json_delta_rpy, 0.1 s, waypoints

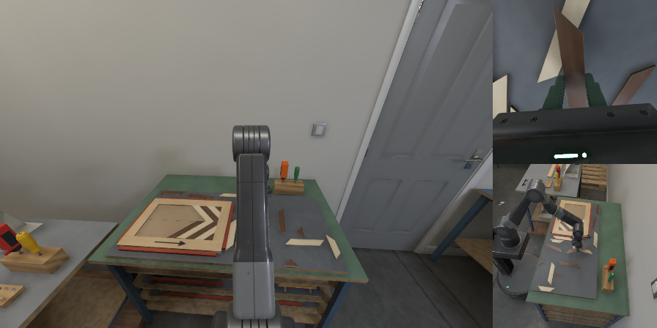R 622 -17 880, 2 0 -100, 38 -92 1, 30. Base. Camera -77 7 1517, 88 6 -47, 7 -100 0

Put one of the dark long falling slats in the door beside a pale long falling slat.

{"arm": {"position": {"x": -7.2, "y": 99.7, "z": 0.0}, "rotation": {"roll": 0.6, "pitch": -0.2, "yaw": 6.0}, "grip": 0.00}, "base": {"forward": 0.1, "left": 0.6, "turn_left": 0.0}}
